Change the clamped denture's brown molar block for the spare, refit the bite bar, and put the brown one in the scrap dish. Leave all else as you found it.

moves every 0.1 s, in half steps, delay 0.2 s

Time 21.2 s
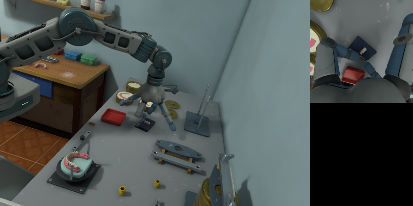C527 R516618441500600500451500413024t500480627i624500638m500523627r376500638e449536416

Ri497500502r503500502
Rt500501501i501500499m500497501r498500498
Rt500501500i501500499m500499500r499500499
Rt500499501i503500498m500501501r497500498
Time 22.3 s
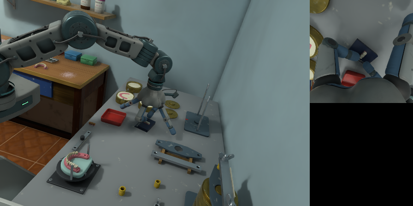C527 R517622441500600500451500413018t500482628i624500638m500519628r376500638e451538417

R499526499
R500520500
R500510500
hold
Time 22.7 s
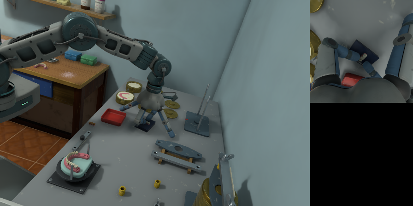C527 R517625441500600500449500414018t500482628i624500638m500519628r376500638e452540417

R499504499t500505500m500495500
hold
Rt500505501m500495501
Rt500504501m500496501
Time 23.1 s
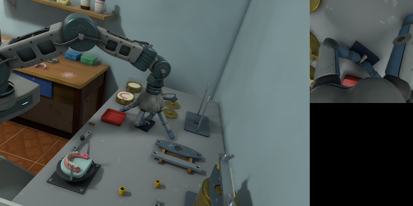C527 R517626441500600500449500414015t500483627i624500638m500517627r376500638e452540417

Rt500500501m500500501
Rt500500499i499500501m500499498r501500501
Rt500500498i495500504m500498497r504500504
Rt500501499i493500506m500497498r507500506
